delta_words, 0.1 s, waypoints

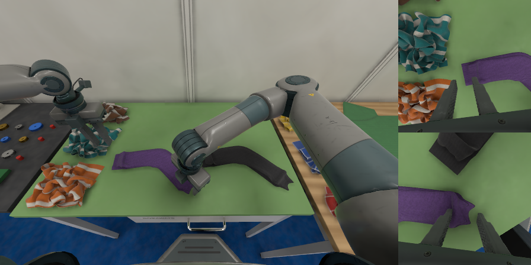R -34 546 222, -5 100 5, 69 7 -72, 56. L -367 443 348, 0 100 0, 99 0 11, 34. Base. Head 0 48. Camera 1370, 0 75 67, 100 0 0

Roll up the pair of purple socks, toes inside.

R down 8 tipaway 0 L right 0 tipaway 0 B499499500 E501500
